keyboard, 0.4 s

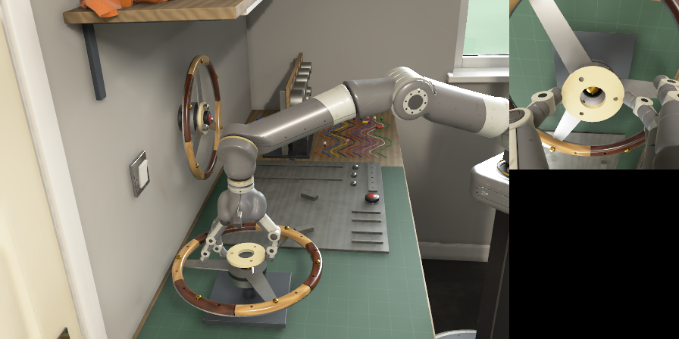R -64 730 1078, -1 100 0, -99 -1 15, 89, tips 0 -59 176, 30 96 176, 0 53 178, -30 95 176. Base. Camera 879, -2 43 90, 100 6 0

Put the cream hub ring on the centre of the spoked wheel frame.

> d1 f6 j1 x15
